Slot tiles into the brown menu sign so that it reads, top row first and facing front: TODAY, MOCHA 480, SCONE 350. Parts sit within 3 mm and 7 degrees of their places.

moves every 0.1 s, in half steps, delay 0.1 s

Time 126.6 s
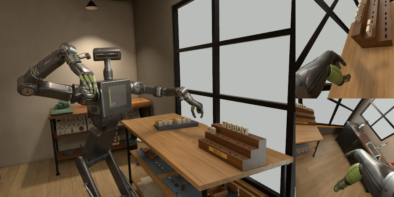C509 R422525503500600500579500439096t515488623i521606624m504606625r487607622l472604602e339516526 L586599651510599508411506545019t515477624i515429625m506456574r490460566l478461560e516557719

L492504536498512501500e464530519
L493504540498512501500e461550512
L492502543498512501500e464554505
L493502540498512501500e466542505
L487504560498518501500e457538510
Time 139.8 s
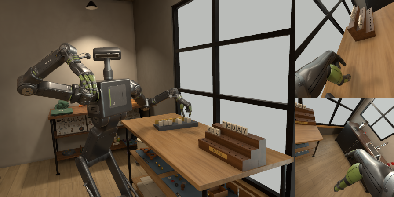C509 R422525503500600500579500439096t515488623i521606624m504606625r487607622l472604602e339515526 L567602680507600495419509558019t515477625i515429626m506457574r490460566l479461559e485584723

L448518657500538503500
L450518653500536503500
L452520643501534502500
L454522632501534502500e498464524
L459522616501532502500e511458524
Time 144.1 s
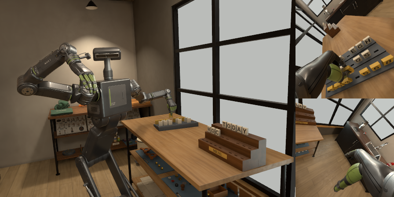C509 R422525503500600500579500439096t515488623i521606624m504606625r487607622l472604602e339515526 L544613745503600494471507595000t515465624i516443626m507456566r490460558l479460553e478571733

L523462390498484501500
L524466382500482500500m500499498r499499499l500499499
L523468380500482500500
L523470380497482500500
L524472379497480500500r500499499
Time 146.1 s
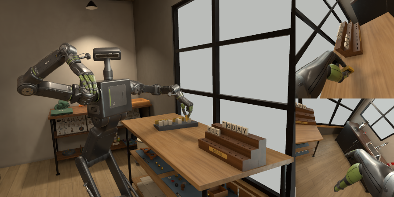C509 R422525502500600500579500439096t515488623i521606624m504606625r487607622l472604602e339515526 L564594637504600496425506566000t515464624i516443626m507455563r490458556l478459551e511553724

hold
hold
hold
hold
L500498503
hold
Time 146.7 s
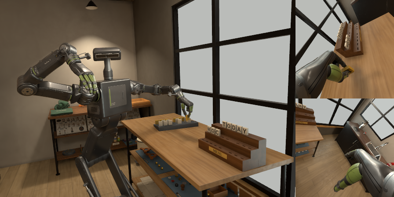C509 R422525503500600500579500439096t515488623i521606624m504606625r487607622l472604602e339515526 L564593637505600495425507566000t515464624i516443626m507455563r490458556l478459551e511554724

L498500501
hold
hold
Lt503487496r500499500
B502498503
B508492511
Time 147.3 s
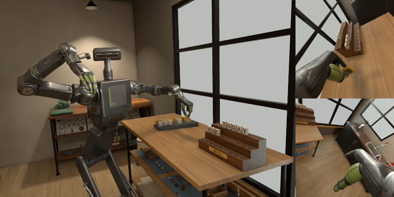C509 R422525503500600500579500439096t515488623i521606624m504606625r487607622l472604602e339515526 L564594637505600495425507566000t515465624i516443626m507455563r490458556l478459551e511554724

B516485522
B524477533
B532470543
B538464552
B543461558
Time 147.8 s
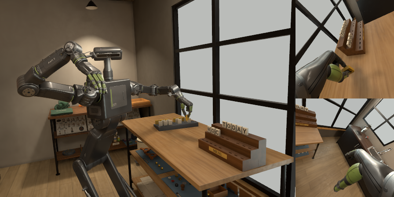C509 R437525490500600500585500447096t515488623i521606624m504606625r487607622l472604602e352515504 L564594638505600495419507558001t516465624i516443625m507455563r490457556l478459551e503553718

B546458562
B547457564
B547458564
B546459562
B543462557
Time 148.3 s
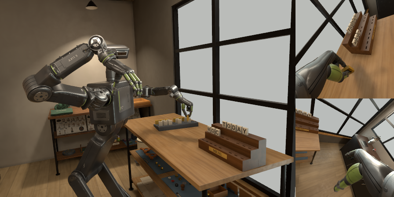C509 R476525463500600500595500469096t515488623i521606624m504606625r487607622l472604602e390515458 L565593637506600497408507538001t516465624i516443625m507455563r490457556l478459551e486555702

B537466550
B530471542
B523478532
B515486521
B507494510
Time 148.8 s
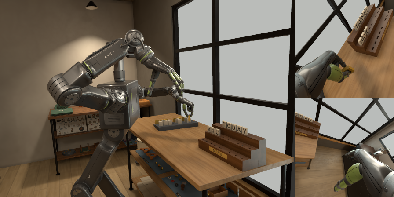C509 R511525449499600501599501486096t515488623i521606624m504606625r487607622l472604602e426515430 L567594637506600499402507520001t516465624i516443625m507455563r490457556l478459551e477555687

hold
hold
hold
hold
hold
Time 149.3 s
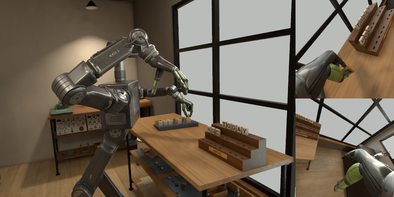C509 R513525450500600500599500488096t515488623i521606624m504606625r487607622l472604602e429515428 L566594638507600498402507519001t516465624i516443625m507455563r490457556l478459551e476554686

hold
hold
hold
hold
Le502514496
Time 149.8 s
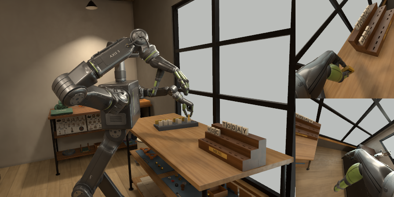C509 R514525450500600500599500488096t515488623i521606624m504606625r487607622l472604602e430515427 L566594638507600498402507519001t516465624i516443625m507455563r490457556l478459551e476554685

Le498540491
Le504552485
Le504556482
Lt501487496i503514494e506560478
L500498500e508560474
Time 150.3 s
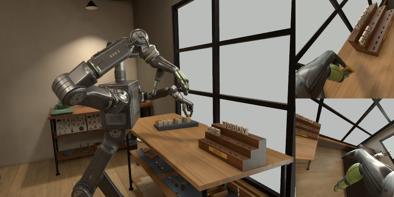C509 R514525450500600500599500488096t515488623i521606624m504606625r487607622l472604602e430515427 L566594638507600498402507518001t516465624i516443625m507455563r490457556l478459551e477565683

L502498496e512552473
L506498488500496500500e518528484
L514498472500490500500e530506493
L528494447500488500500e559502486
L541490424500486500500e588516467
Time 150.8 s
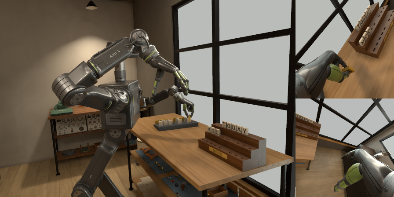C509 R513525450500600500599500488096t515488623i521606624m504606625r487607622l472604602e430515427 L568594635507600498401507515001t515465624i517444625m507455563r490457556l478459551e481575677

L552490406500486500500e609534438
L558490394502484499500
L562490386502484499500t503485495i501513495
L562488383499484498500
L560490383499482498500
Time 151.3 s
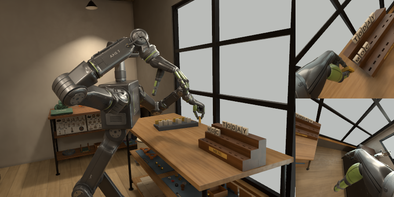C509 R514525450499600500599501488096t515488623i521606624m504606625r487607622l472604602e430515427 L582592609506600500400506501001t515465624i517444625m507455563r490457556l478459551e510583658

L558492384502482499500
L559494386500482497500
L561496384499482498500
L559498386499482498500
L560500387499482498500e546448395
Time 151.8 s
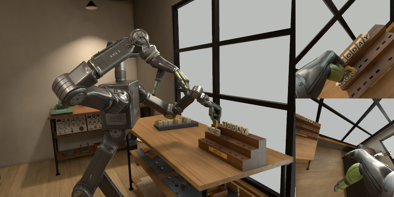C509 R514525449499600500599501488096t515488623i521606624m504606625r487607622l472604602e430515427 L599590575506600501402506483001t515465624i516444625m507455563r490457556l478459551e532581625

L560502393499484498500e539438398
L557500402499484498500e523444390
L543504420499484498500e511450402
L530508443498486497500e506452435
L517528470498488497500e503468468
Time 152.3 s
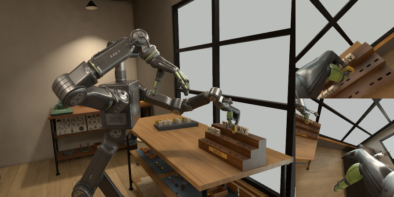C509 R514525449499600500599501488096t515488623i521606624m504606625r487607622l472604602e429515428 L614590546506600503405506468001t515465624i516444625m507455563r490457556l478459551e541566595

L507548492497490500500e502486489
L502548503e500498500
L501534504497498500500e500502503
L498518504e501500502
L497504502500500500500
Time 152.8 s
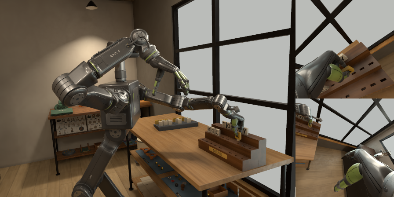C509 R514525450499600500599501488096t515488623i521606624m504606625r487607622l472604602e429515428 L617600542506600502408507461001t516465624i516444625m507455563r490457556l478459551e542562591

hold
hold
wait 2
L498498504
L496498505
hold
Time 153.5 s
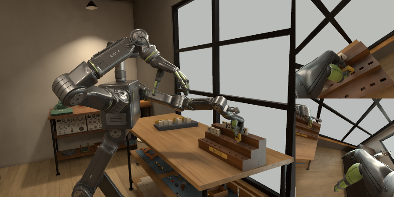C509 R514525449500600500599501488096t515488623i521606624m504606625r487607622l472604602e430515427 L617601542506600502408507461001t516465624i516444625m507455563r490457556l478459551e542562591

hold
hold
L497500502498500501500
L497504502495500504500
L498508504496498505500e502492499
L499508506498498504500e502492499
